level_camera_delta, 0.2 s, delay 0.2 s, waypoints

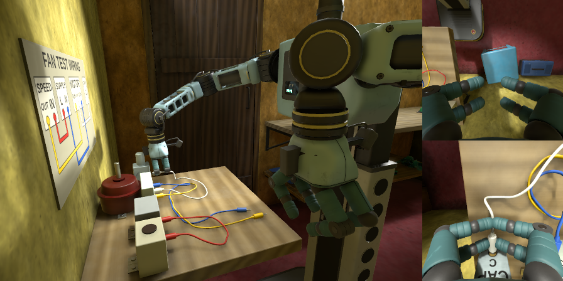R -191 356 794, 6 100 2, 31 0 -95, 0, tips 19 -5 108, 19 6 108, -19 10 108, -19 -11 108. L 134 203 272, 6 100 2, 32 0 -95, 22, tips 19 19 109, 19 -19 109, -19 -19 109, -19 20 109. Base. Camera 376, -1 27 96, 100 2 0

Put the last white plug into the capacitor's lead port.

R490500496500500499500t500510491i500484485m500483485r500518485 L499501499500500500501t500500500i500500500m500500500r500500500 B500499500
